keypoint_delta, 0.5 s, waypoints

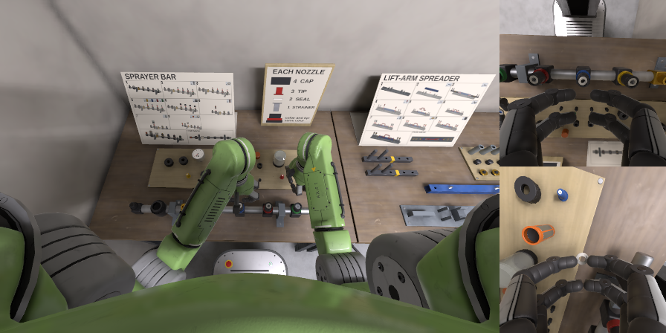R 172 731 301, -1 100 1, 29 1 -96, 12, tips 18 -14 131, 18 14 131, -18 9 128, -18 -8 128. L -35 646 223, 0 100 0, -100 0 1, 18, tips 18 17 131, 18 -17 131, -18 -16 130, -18 17 130. Base. Head 0 63. Camera 805, 0 89 45, 100 0 0

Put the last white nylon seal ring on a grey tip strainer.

R472457450524501482479500513t500504498i500494497m500500500r500500500 L500500500496500501505500501t500500500i500500500m500500500r500500500 B500500500
